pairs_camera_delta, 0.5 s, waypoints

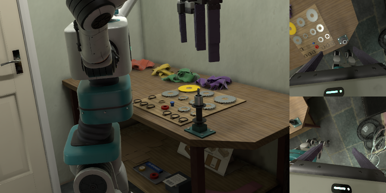R 155 -114 895, 8 94 32, 6 31 -95, 128. L 188 -223 1469, 9 94 32, 31 28 -91, 128. Base. Camera 650, -8 -94 -32

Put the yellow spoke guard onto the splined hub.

R: position x=+0 y=+0 z=+0 | L: position x=+24 y=+46 z=+195 rotation rx=-0.6 ry=-14.5 rz=-5.9 | base forward=+0 left=+0 turn_left=+0.0
